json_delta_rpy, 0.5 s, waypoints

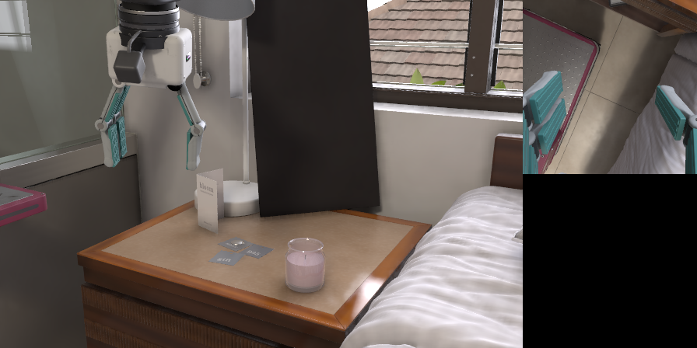R 398 -374 271, 13 14 -98, 40 -91 -8, 82. Camera -110 -819 434, 83 49 -27, 50 -86 0

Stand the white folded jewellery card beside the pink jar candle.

{"arm": {"position": {"x": 107.7, "y": 44.1, "z": -19.5}, "rotation": {"roll": 3.7, "pitch": -6.6, "yaw": 13.9}, "grip": 0.56}}
